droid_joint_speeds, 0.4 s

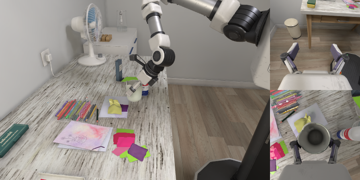R joints 138 59 138 44 73 150, 373 -507 94, 23 -54 -81, -92 -39 0, 70. L joints 111 53 108 79 -49 1, 490 339 46, 57 -72 -40, -77 -64 5, 96. Torso joints 613. Camera 820 61 503, -54 -68 -49, -78 62 1

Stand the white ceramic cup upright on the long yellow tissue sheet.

[0.01, -0.06, -0.26, 0.02, -0.27, -0.28, 0.38, 0.00, 0.00, 0.00, 0.00, 0.00, 0.00, 0.00, 0.000]
